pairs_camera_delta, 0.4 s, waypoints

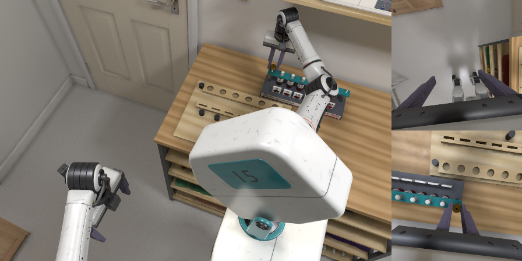R 335 -277 1379, 0 51 86, -93 -31 19, 24. L -224 227 873, 0 51 86, 37 -80 47, 128. Base. Camera 1172, 0 -51 -86

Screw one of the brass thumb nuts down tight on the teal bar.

R: position x=+0 y=+2 z=+4 rotation rx=+0.0 ry=+0.0 rz=+0.1 grip=-24 | L: position x=+0 y=+0 z=+0 | base forward=+0 left=+0 turn_left=+0.0
